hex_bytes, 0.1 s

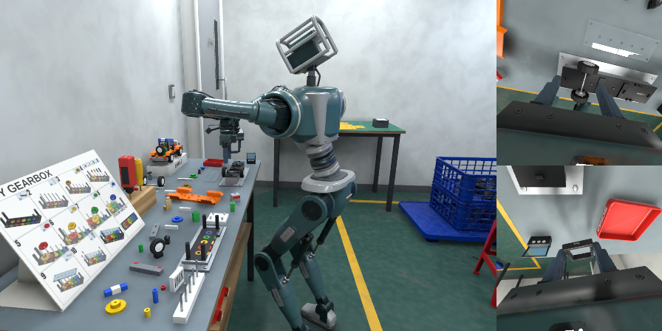R -85 410 1758, -3 94 34, -99 1 -11, 51. L -100 379 1452, 0 100 0, 12 0 99, 67. Base. Camera 1298, 0 27 96, 100 1 0

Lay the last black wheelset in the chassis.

7CF7EF80C8259488C7A059217B481B800800800634800800800
